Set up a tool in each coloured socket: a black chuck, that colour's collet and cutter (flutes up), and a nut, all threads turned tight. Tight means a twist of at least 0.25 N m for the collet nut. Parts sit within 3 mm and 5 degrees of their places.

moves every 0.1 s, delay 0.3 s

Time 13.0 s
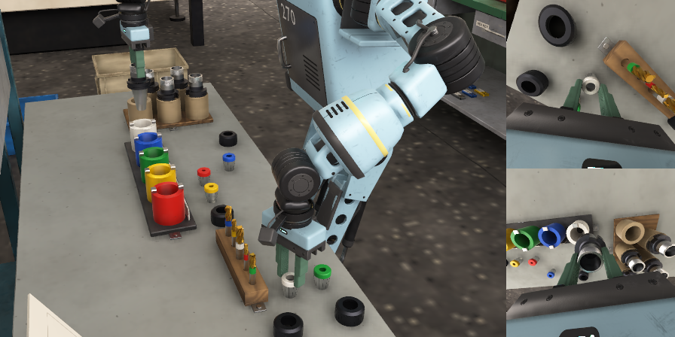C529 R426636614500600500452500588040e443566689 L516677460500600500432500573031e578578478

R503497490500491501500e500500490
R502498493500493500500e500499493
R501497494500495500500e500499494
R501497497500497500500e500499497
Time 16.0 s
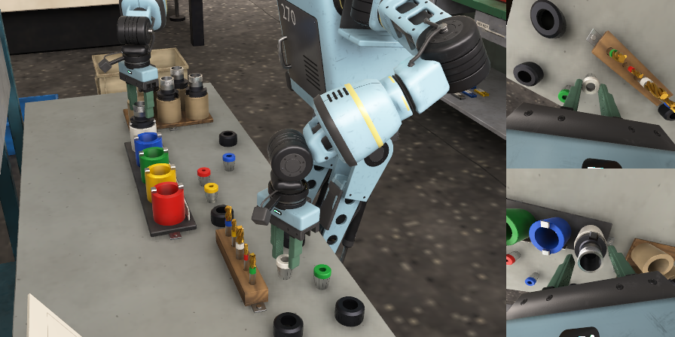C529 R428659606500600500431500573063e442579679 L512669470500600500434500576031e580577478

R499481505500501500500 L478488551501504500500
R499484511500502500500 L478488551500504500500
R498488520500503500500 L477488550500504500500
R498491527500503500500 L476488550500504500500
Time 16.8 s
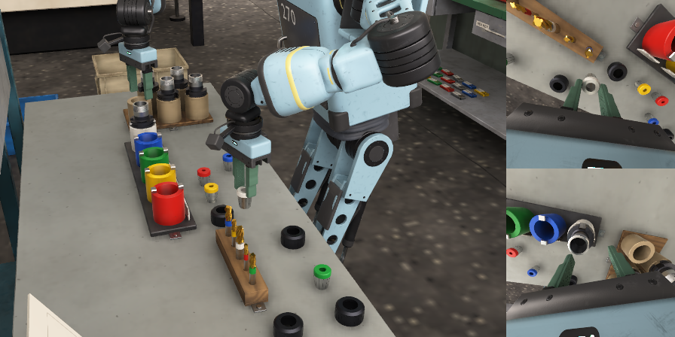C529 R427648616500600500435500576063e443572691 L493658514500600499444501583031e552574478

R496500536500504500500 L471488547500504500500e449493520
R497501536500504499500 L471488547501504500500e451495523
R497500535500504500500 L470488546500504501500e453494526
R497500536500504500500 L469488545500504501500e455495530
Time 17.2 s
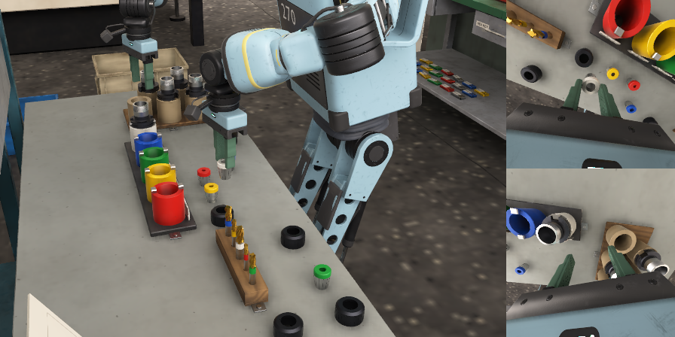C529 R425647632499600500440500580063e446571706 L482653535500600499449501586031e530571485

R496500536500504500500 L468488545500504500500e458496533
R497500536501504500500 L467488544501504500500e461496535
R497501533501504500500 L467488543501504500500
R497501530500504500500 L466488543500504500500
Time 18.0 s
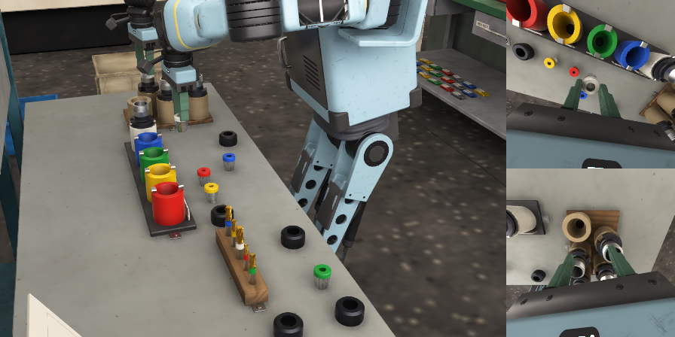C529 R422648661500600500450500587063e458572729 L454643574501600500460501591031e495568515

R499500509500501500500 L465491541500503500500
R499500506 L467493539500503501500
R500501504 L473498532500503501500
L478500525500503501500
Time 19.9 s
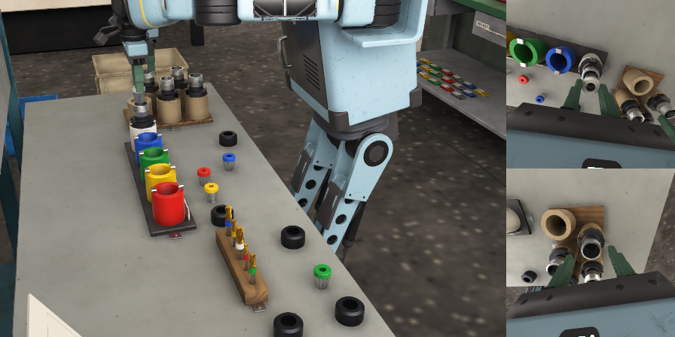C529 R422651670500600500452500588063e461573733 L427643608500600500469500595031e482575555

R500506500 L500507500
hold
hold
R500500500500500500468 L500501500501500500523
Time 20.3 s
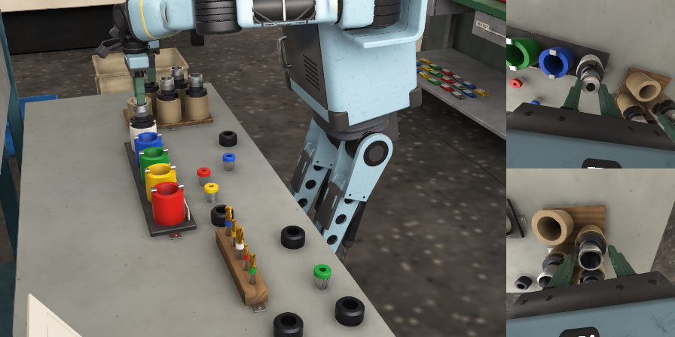C529 R422658670500600500452500588063e460575732 L427650608500600500469500595031e482579555

hold
hold
hold
L500499500
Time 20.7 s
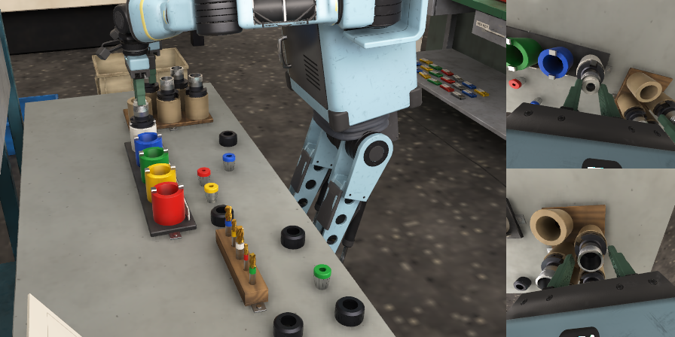C529 R422658670500600500452500588055e460575732 L427650608500600500469500595042e482579555

hold
hold
hold
R500494500 L500493499
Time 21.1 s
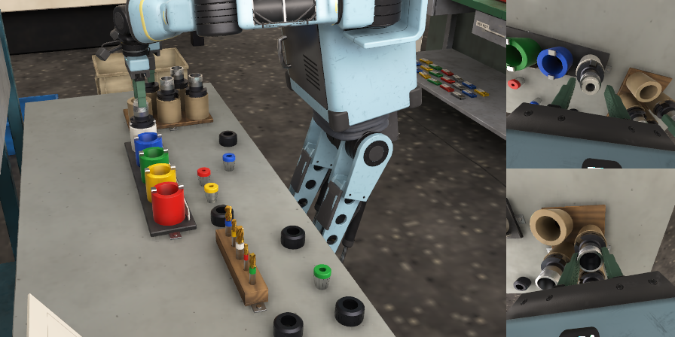C529 R422659670500600500452500588040e460575732 L427650608500600500469500595054e482579555

R500488500 L502487497
R499475499 L508485487500497500500
R500466499 L514488474500493500484
R500457499 L520493462500490500500e508486455
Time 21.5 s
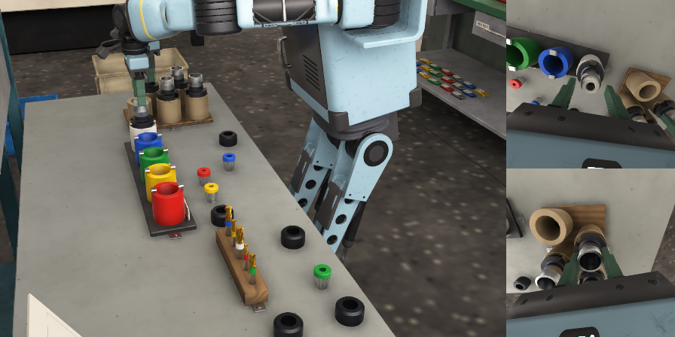C529 R422657670500600500452500588040e461575732 L427647607500600500469500595054e482577554

R501457498500501500500e503484503 L524499455500489500500
R502464489500504500500e498485496 L526503452500489499500
R504473479500507500500e492488489 L526504452500489499500
R505477467500509500500e486489481 L525504452500489500500
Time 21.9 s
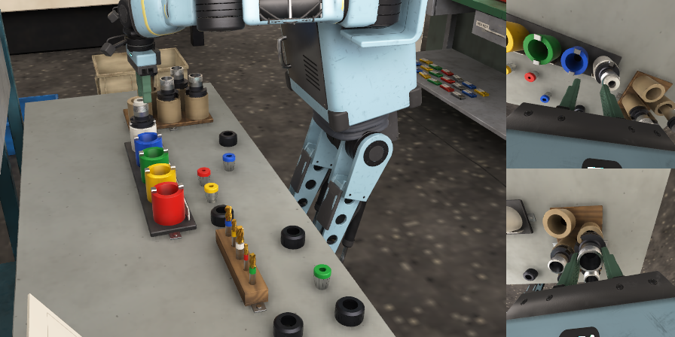C529 R422641670500600500453500588040e462570734 L435644593499600500457500590038e485572535

R506482460500511500500e482491474 L526507452500489499500
R506482456500511501500e482490470 L525505452500489499500
R507484456500511500500e483489468 L525505452500489500500
R507486456499512500500e484490466 L526506452500489500500
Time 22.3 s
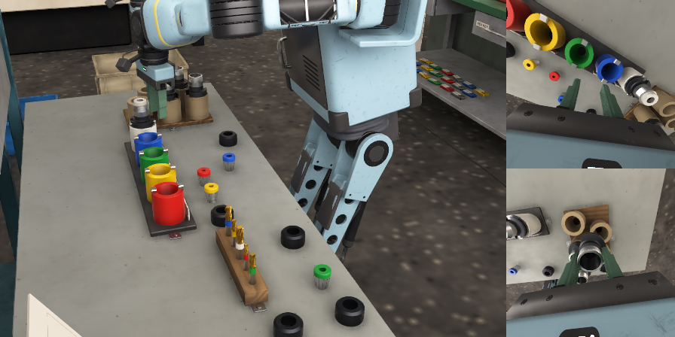C529 R424632658500600500465500594040e457565727 L446646572500600500442500582038e495570515

R507486456499512500500e485491465 L526506453500489499500
R507486456500511500500e486491463 L525505452500489500500
R507486456500511500500e488491461 L525506452500489500500
R507486455500511501500e491491461 L525505453500489500500
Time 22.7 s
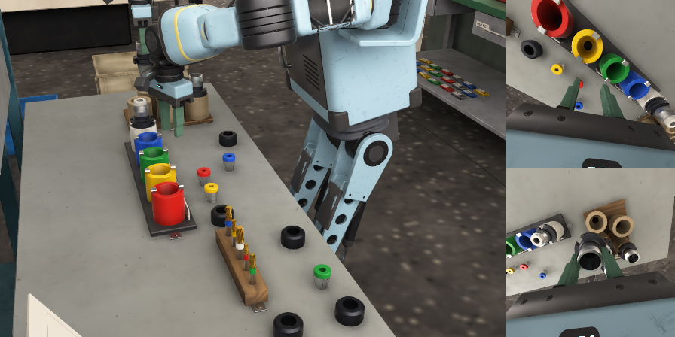C529 R427627638500600500482500598040e450561712 L456649551500600500430500571038e509569498

R507485455500511501500e493490460 L526505453499489499500
R507488456500512500500e495492459 L526506453500489499500
R507489456499512500500e497494459 L525507452500489500500
R507491455499511500500e499494458 L525505452500489500500
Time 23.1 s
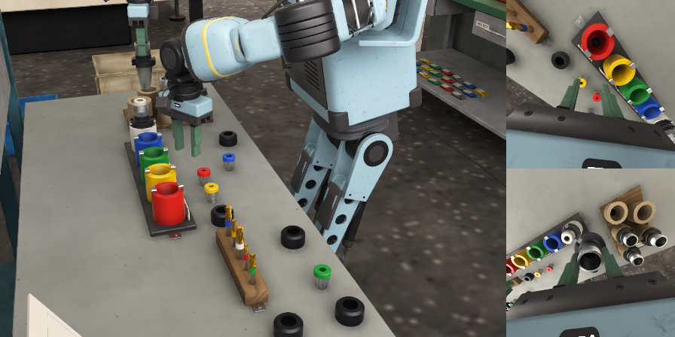C529 R430622619500600500499500600040e445558694 L467651530500600500419500558038e527570486

R507497456500511500500e500498457 L526506453500489500500
R507505459500511500500e502503458 L526506453500488500500
R506511462500510501500e503506463 L524504453499489500500
R504520472500510501500e503511471 L523504454499489500500
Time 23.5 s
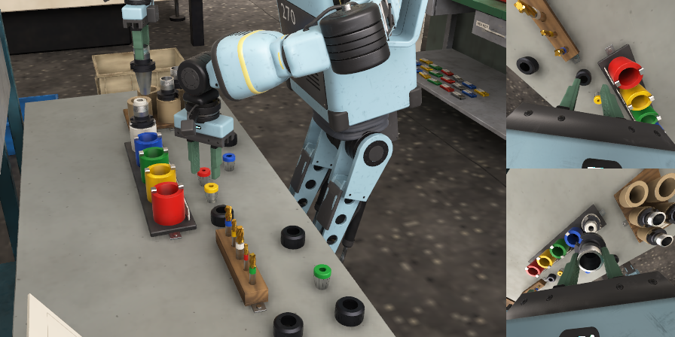C529 R433620599501600500516500599040e444556676 L478654509500600501410500544038e545572479

R503527482500509500500e501515480 L523506458500490499500
R500522490499507500500e501511489 L518503465500492500500
R501520496500505500500e500510494 L515504473500494500500
R501513500500504500500e499507497 L510502481499495500500
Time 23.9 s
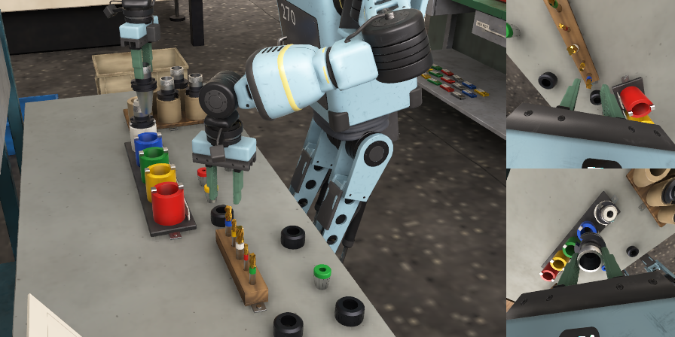C529 R435629586500600500531500595040e445561662 L488655489500600500404500528038e560573477

R500506500e500504499 L506501489
R500501500500501500500e500501499 L503500495500499500500
Re500499499
hold
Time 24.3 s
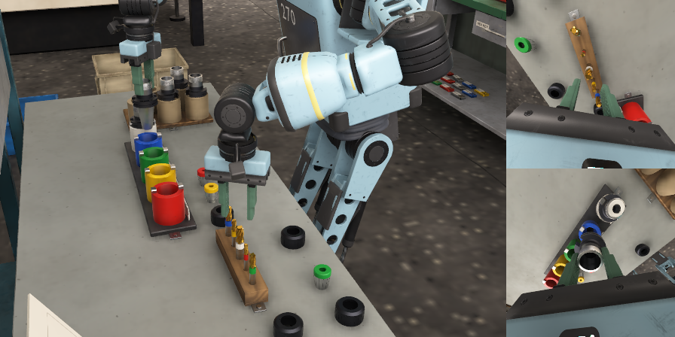C529 R435636585500600500537500593040e445565661 L493657480500600500402500522038e566574477

hold
hold
hold
R500503500 L500503499
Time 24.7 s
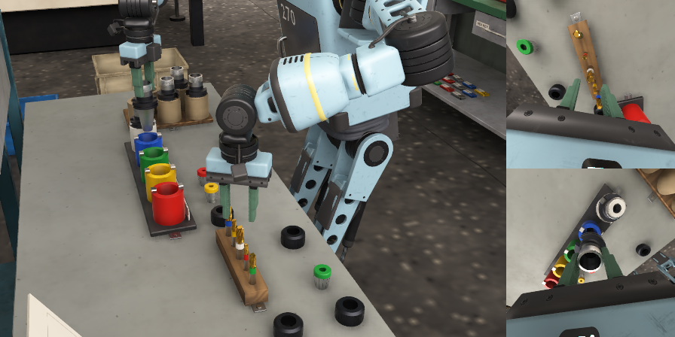C529 R435636585500600500537500593040e445565660 L493657480500600500402500521038e566574477

R499508499 L499508498
R499514498 L499515498
R500517499 L499520498
R501525500 L500522499
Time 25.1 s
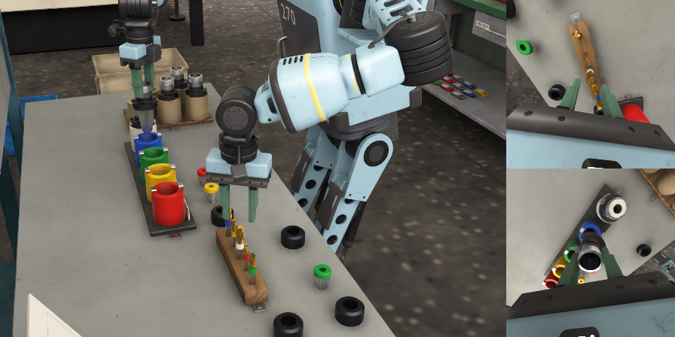C529 R435639585500600500537500593040e445566660 L493658479500600500402500521038e565575477

R500530500 L500519500
R500528500 L501514500
R500521500 L501509500500500500470
R501513500 L500504500
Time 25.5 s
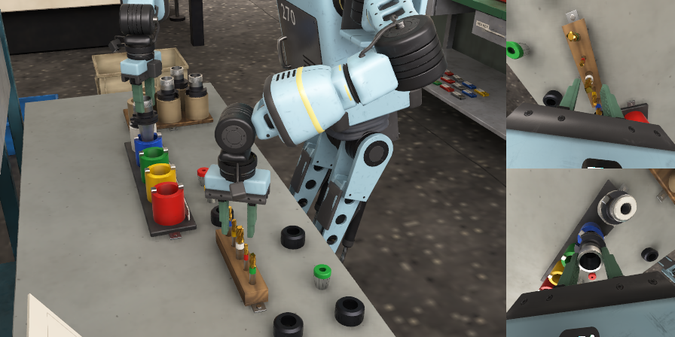C529 R435650585500600500537500593040e445573658 L492667479500600500402500521038e562577477

R500507501
R500502500
hold
hold
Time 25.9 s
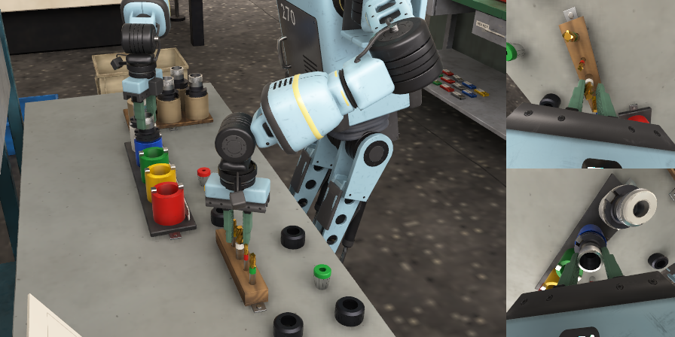C529 R435658585500600500537500593040e446578657 L493670479500600500402500521016e561577477

hold
hold
R500500500500500500523 L499492501
L499483501
L499468501500501501500
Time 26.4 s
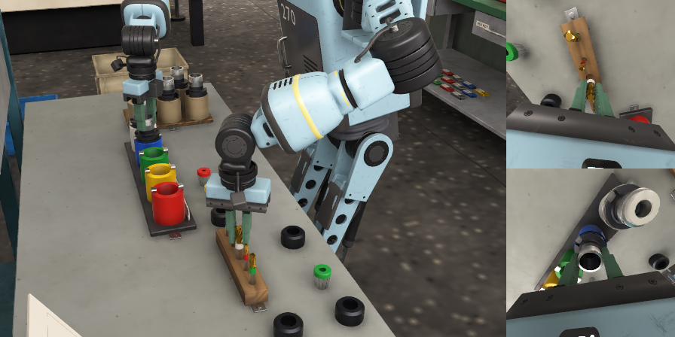C529 R435659585500600500537500593040e446578657 L493670479501600500402501521015e561577477

L498456503500503501500
R500497501 L495450510500506500500
R500493501 L491450518500509500500e500487500
R500485500e499488502 L485457528500511500500
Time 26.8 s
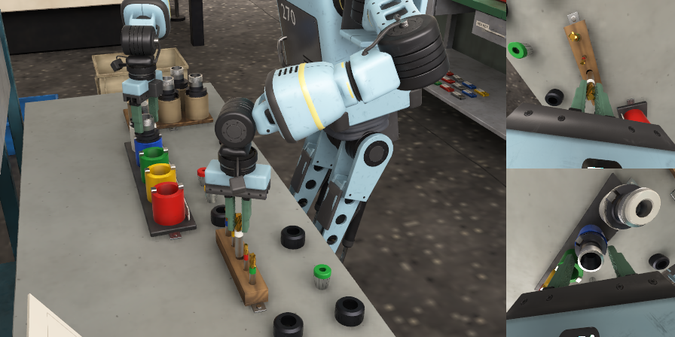C529 R435659585500600500537500593063e446578657 L492657479500600500403500523015e565575477

R500480501e499485503 L481467537500511499500
R501480506500499500500e498486509 L478477544500510499500
R504484513500497500491e497488515 L476485548501510500500
R505488522500494500500 L474491549500511501500
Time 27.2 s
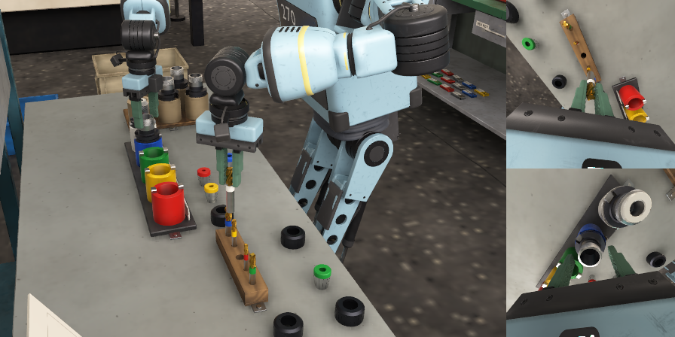C529 R435653585500600500537500593063e445574658 L486639491500600499407500538015e562569477

R507490529500493500500 L474494549500511500500
R509495534500493500500 L475497550500510500500
R509495536500492500500 L475496549500510500500
R509497537500492500500 L475496549501511500500
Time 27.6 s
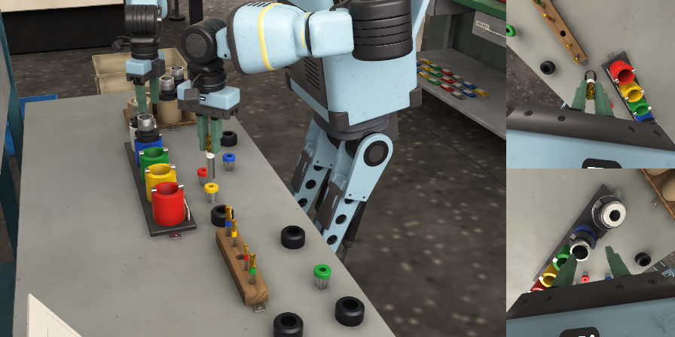C529 R437647593500600500530500595054e444569667 L476635512500600499414501552015e545565480

R509498537500492500500 L475496549501511500500e456493521
R509498536500492500500 L475497549500510501500e456493525
R509499536501492500500 L474496549500510501500e458495528
R509499537501492500500 L474496550500511500500e459497531
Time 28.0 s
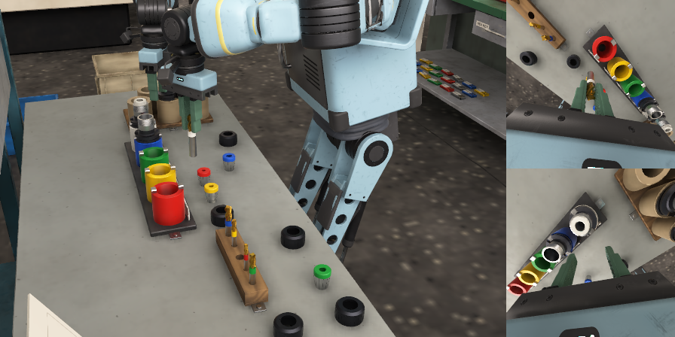C529 R441646609500600499518501598054e443567684 L465633533501600500424501565015e526563487

R509499537501492499500 L475497549500511500500e461498534
R509500537500492499500 L475497549500511500500e464500536
R509499536500492500500 L475495549500510501500e466500538
R509500536500492500500 L475497550500510501500e468501540
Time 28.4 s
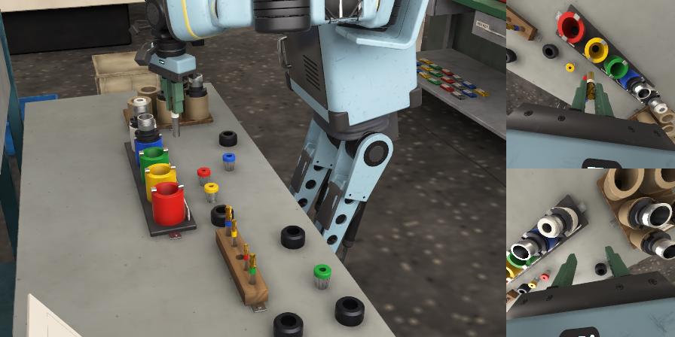C529 R445646625500600500506500600054e445565699 L454632555501600499435501576015e507562501

R509499537501492500500 L475497549501510500500e471502543
R508498537501492500500 L474495549501511500500
R510499536500492500500 L475497549500511501500
R510500537500492500500 L477500546500510501500
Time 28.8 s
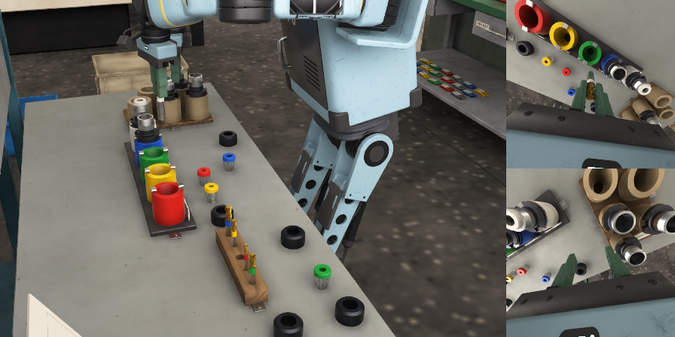C529 R448645641500600500494500600054e450565715 L443631577501600500448500585015e493562519

R509499536500492500500e524501535 L478498542500509501500
R509499536501492500500 L482498535500507500500
R509499535501493500500 L486500527500506500500
R508500531500494500500 L489501520500505501500
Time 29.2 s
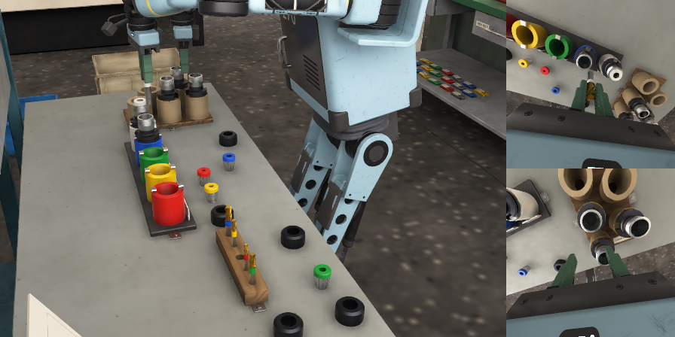C529 R452645657500600499482501598054e460566731 L433630597500600500461500592015e485565540

R506500525500495500500 L492501515500503501500
R504499517501496500500 L494502510500502500500
R503499510 L496502506
R501500505500499499500 L498501503500501500500
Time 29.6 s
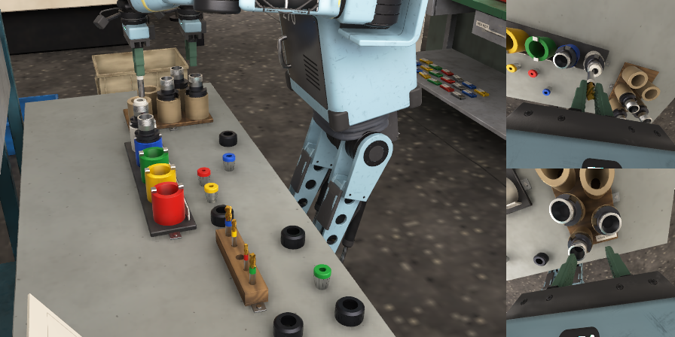C529 R456644671500600499472501596054e472569744 L428630607500600500468500595015e482567552

hold
R500500500500500500500
hold
hold
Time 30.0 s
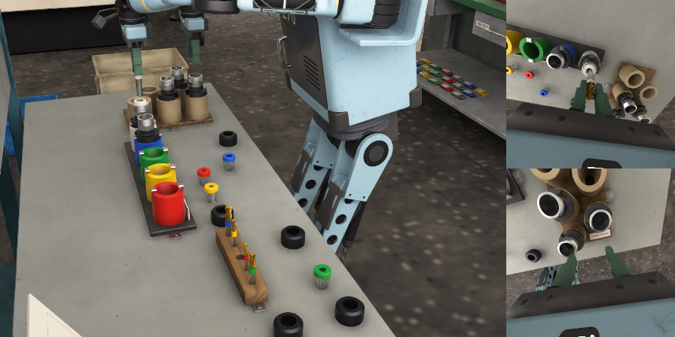C529 R456644674500600500470500595054e475570746 L427631609500600500469500595015e482568554

L500502498
L500504497
L500506497
L500507498
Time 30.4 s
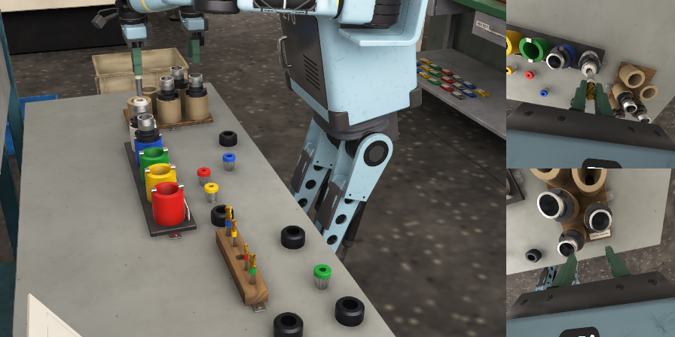C529 R456644674500600500470500595054e475570746 L427631608500600500470500595015e482568554

L500508499
L500507500
hold
hold
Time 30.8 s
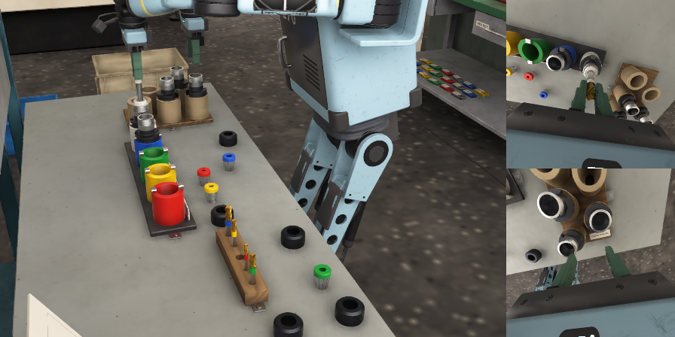C529 R456644673500600500470500595054e475570746 L427634608500600500470500595015e482569553

hold
L500506500
L500513500
L501517500
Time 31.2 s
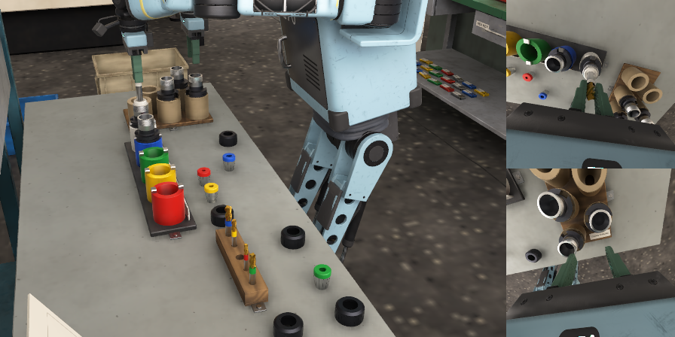C529 R456644673500600500470500595054e475570746 L427635608500600500470500595015e482570554

L500515500
L500512500
L500508500500500500523
L500504500
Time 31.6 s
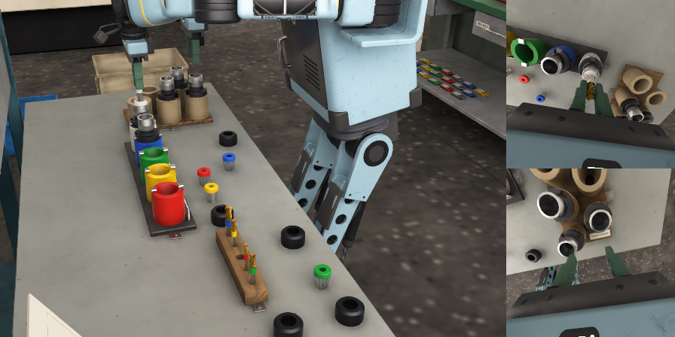C529 R456644673500600500470500595054e475570746 L427642608500600500470500595015e482573554

L500502500
hold
hold
hold
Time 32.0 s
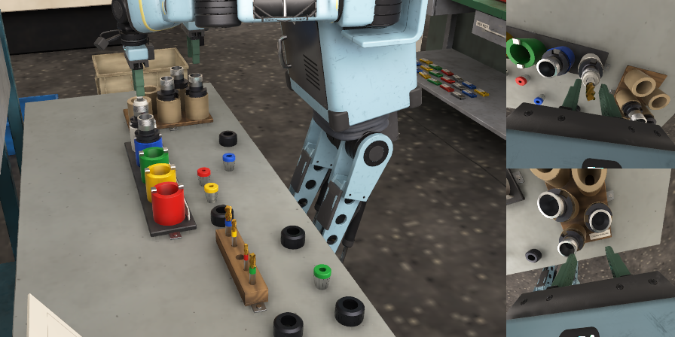C529 R456644673500600500470500595054e475570746 L427644608500600500470500595038e482575554

L500498500
L500492500
R501500499 L500484500
R502499495 L501473499500499500500
R503499489 L503467495500497500497
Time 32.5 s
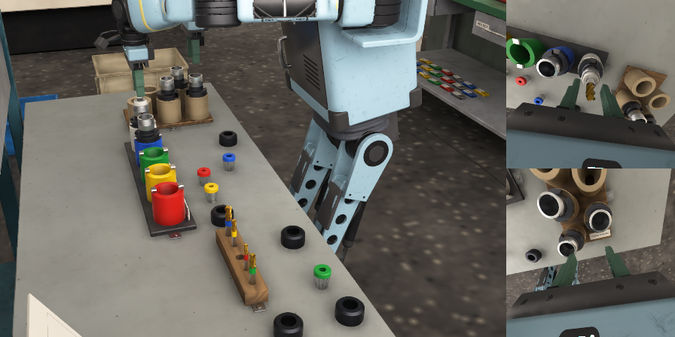C529 R456644674500600500470500595054e475570746 L427643608500600500470500595038e482574554

R506501479 L510473482500494500500
R509504470e471492472 L517485469500491500500
R511507462e465492463 L522496458500489500500e512487450
R512508459 L525504452500487500500e516491448
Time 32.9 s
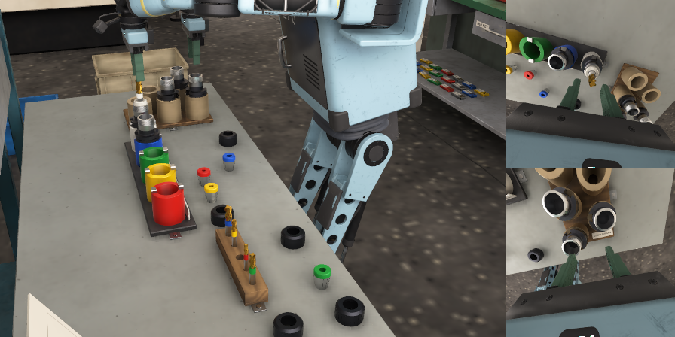C529 R458644669500600500470500595054e470568742 L429631605500600500465500594035e483567549

R513509458 L527509451500487500500e520496449
R513510458 L527512453500487499500e523500452
R513510458 L527513453500487499500e525501455
R513510458 L526514452500487499500e527502457
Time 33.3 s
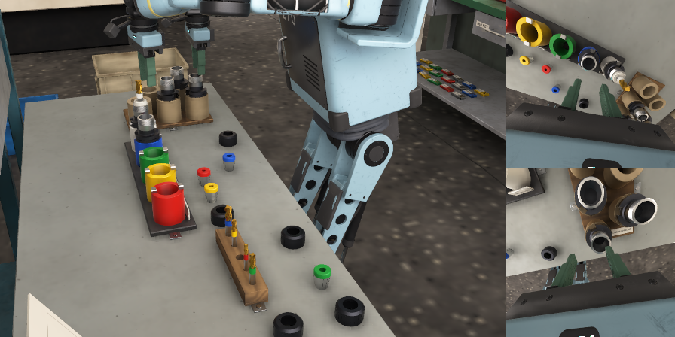C529 R463648652500600500470500595054e455566724 L439632585499600500449500586035e489563526

R513510458 L526514452500487500500e529503459
R513510458 L526514453500487500500e532504461
R513510458 L526513453500487499500e534504464
R512510458 L526513452500487499500e536505467
